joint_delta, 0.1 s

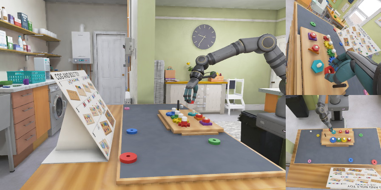R joints 19 29 6 85 35 46 -71, 578 -39 101, 0 -1 -100, 81 59 0, 23, tips 13 21 104, 18 56 105, 4 57 105. Torso joints 532. Base. Camera 913 880 265, -10 -98 -14, -100 10 1

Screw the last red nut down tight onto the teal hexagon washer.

R497517531507508505443485t503526491i499483494m500491497 B500500500
